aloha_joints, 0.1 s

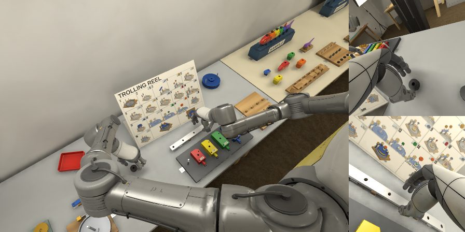R joints 30 24 -67 105 0 -83 77, 548 -29 53, 0 0 -100, 100 0 0, 42, tips 14 22 134, 26 80 135, 7 80 135, -11 44 71. L joints 61 52 -86 68 125 -76 -120, 573 350 46, 0 0 -100, 71 71 0, 45, tips 14 -20 134, 26 -81 135, 7 -81 136, -11 -43 71. Torso joints 866. Base. Camera 157 421 952, 47 -35 -81, -60 -80 -1
[1.065, 0.908, -1.496, 1.181, 2.174, -1.324, -2.103, 0.43, 0.014, -0.020, 0.134, 0.026, -0.081, 0.135, 0.007, -0.081, 0.136, -0.011, -0.043, 0.071, 0.525, 0.412, -1.165, 1.837, 0.003, -1.452, 1.339, 0.41, 0.014, 0.022, 0.134, 0.026, 0.080, 0.135, 0.007, 0.080, 0.135, -0.011, 0.044, 0.071, 0.866, 0.000, 0.000, 0.000]

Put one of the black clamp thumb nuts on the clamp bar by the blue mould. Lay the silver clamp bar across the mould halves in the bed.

[1.062, 0.904, -1.495, 1.175, 2.173, -1.324, -2.106, 0.43, 0.013, -0.020, 0.134, 0.026, -0.081, 0.135, 0.007, -0.081, 0.136, -0.011, -0.043, 0.071, 0.523, 0.412, -1.166, 1.834, 0.000, -1.448, 1.340, 0.41, 0.014, 0.021, 0.134, 0.026, 0.080, 0.135, 0.007, 0.080, 0.135, -0.011, 0.044, 0.071, 0.866, 0.000, 0.000, 0.000]
